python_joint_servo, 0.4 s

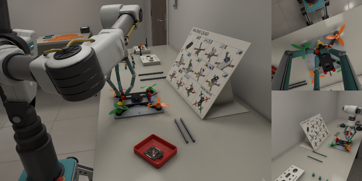R joints 102 43 -78 113 -84 102 -151, 468 -110 79, 1 0 -100, 76 65 1, 23, tips 0 -18 199, 15 9 199, -15 9 200. Torso joints 212. Base. Camera 468 -860 428, 7 90 -42, 99 -11 -8
arm.servo_j([1.785, 0.758, -1.354, 1.965, -1.468, 1.781, -2.627])
arm.gripper.move(0.023)
arm.move_thumb(0.000, -0.018, 0.199)
arm.move_index(0.015, 0.009, 0.199)
arm.move_middle(-0.015, 0.009, 0.200)
torso.move(0.212)
base.move(0.000, 0.000, 0.000)

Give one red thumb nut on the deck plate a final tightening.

arm.servo_j([1.764, 0.763, -1.387, 1.968, -1.491, 1.747, -2.712])
arm.move_index(0.015, 0.008, 0.199)
